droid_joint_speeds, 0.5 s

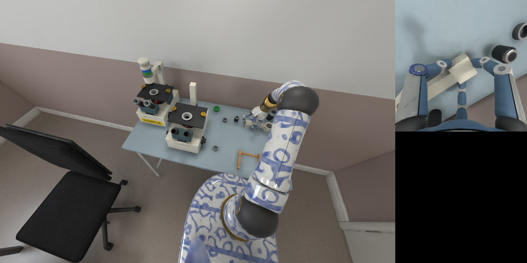R joints 12 50 -3 80 20 55 -54, 600 -70 29, 1 24 -97, 88 46 12, 43, tips 0 -29 146, 26 15 145, -24 17 146. Torso joints 464. Base. Camera 10 164 717, 55 11 -83, 19 -98 0

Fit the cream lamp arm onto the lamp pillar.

[-0.05, -0.22, -0.03, 0.01, -0.02, 0.18, 0.18, 0.80, 0.000, 0.000, 0.000, 0.003, 0.003, 0.003, -0.004, -0.004, 0.000, 0.000, 0.000, 0.000, 0.000]
